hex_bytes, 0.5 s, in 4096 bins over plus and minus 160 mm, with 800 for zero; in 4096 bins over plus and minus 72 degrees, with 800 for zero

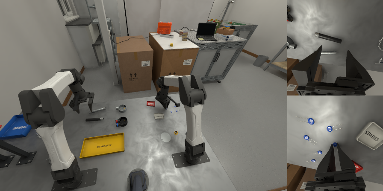R 180 637 533, 0 100 0, -70 0 -71, 12. L -381 538 421, 2 100 -5, -99 1 -17, 75. Camera 650, 0 69 73, 100 0 0

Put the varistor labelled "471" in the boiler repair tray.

5BA8A458D81D7D46E6DFD800800800800800800000
